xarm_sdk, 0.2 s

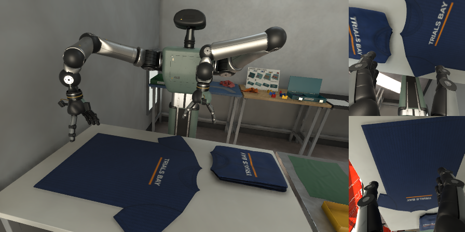R 555 -431 224, -3 8 -100, -99 12 4, 126, tips 0 -75 145, 23 74 147, 0 74 147, -23 74 147. L 402 85 265, 0 0 -100, 0 -100 0, 126, tips 0 76 145, 23 -74 147, 0 -74 147, -23 -74 147. Base. Camera 1259 17 645, -91 -6 -41, -9 99 6
right.set_servo_cartesian([555.0, -430.7, 224.0, 177.7, 4.6, -97.2])
right.set_gripper_position(850)
right.move_thumb(0.0, -75.3, 145.1)
right.move_index(23.0, 73.6, 146.7)
right.move_middle(0.0, 73.6, 146.7)
right.move_ring(-23.0, 73.6, 146.7)
left.set_servo_cartesian([401.7, 84.5, 264.6, -179.9, 0.2, 0.0])
left.set_gripper_position(850)
left.move_thumb(0.0, 75.7, 144.9)
left.move_index(23.0, -74.0, 146.6)
left.move_middle(0.0, -74.0, 146.6)
left.move_ring(-23.0, -74.0, 146.6)
base.move(0.0, 0.0, 0.0)

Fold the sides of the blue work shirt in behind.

right.set_servo_cartesian([560.5, -444.2, 232.6, 179.0, 1.6, -96.1])
left.set_servo_cartesian([402.0, 84.6, 265.0, -179.9, 0.2, 0.1])
